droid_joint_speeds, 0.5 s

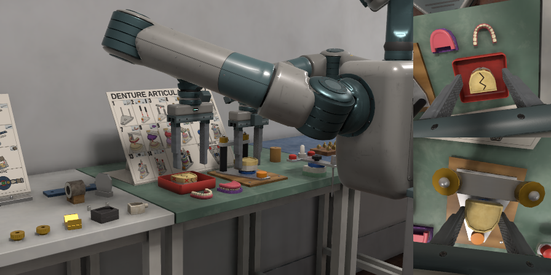R joints 100 16 -99 103 -82 82 86, 546 9 866, 0 0 -100, 1 -100 0, 66. L joints 119 45 -119 117 105 -74 65, 534 240 901, 0 0 -100, -1 100 0, 82. Torso joints 584. Base. Camera -615 1078 1220, 78 -61 -17, -61 -79 1

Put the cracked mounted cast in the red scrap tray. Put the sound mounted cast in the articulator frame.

[-0.01, 0.00, 0.00, -0.01, -0.01, 0.00, -0.01, 0.56, -0.04, 0.16, -0.09, 0.40, -0.23, 0.10, 0.28, 0.36, 0.000, 0.000, 0.000, 0.000]
